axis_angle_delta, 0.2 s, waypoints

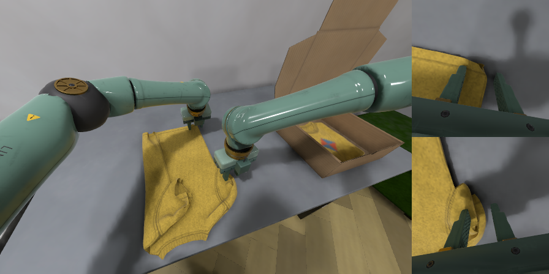R 445 -82 26, 0 -1 -100, 39 -92 1, 33. L 694 47 18, 33 9 -94, 30 -95 1, 44. Base. Head 0 45. Camera 218 0 423, 71 0 -71, 0 -100 0

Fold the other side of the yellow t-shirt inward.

right position: -0.4 -0.5 0.6; rotation: -0.99 0.02 0.10 0.2
left position: 0.0 0.0 0.0; rotation: -0.24 -0.96 0.16 0.1
base: 0.0 0.0 0.0
head: 0.1 0.0
